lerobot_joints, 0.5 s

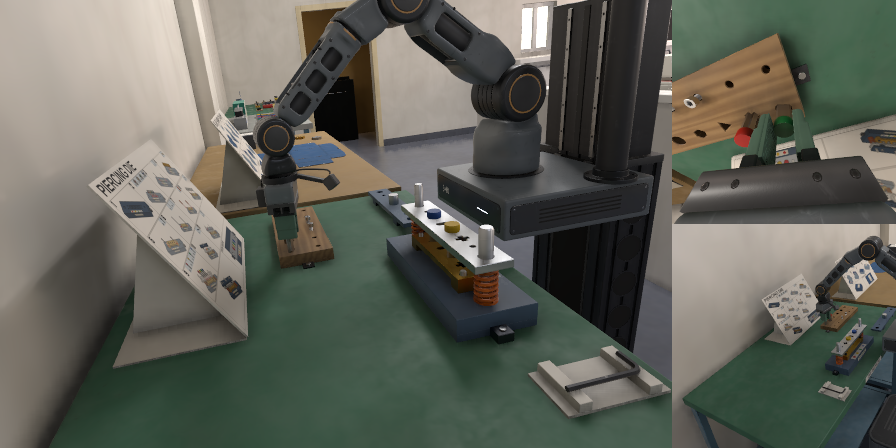R joints -6 44 91 0 45 16, 564 50 71, 0 0 -100, 17 98 0, 23. Torso joints 569. Base. Camera 592 870 371, -14 -93 -34, -98 19 -11
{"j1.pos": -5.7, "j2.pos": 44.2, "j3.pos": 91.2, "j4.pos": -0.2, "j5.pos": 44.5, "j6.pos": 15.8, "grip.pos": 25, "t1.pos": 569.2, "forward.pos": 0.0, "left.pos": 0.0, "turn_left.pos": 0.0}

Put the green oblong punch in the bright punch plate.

{"j1.pos": -5.7, "j2.pos": 42.3, "j3.pos": 91.3, "j4.pos": -0.2, "j5.pos": 46.3, "j6.pos": 15.8, "grip.pos": 0, "t1.pos": 569.2, "forward.pos": -0.1, "left.pos": 0.0, "turn_left.pos": 0.0}
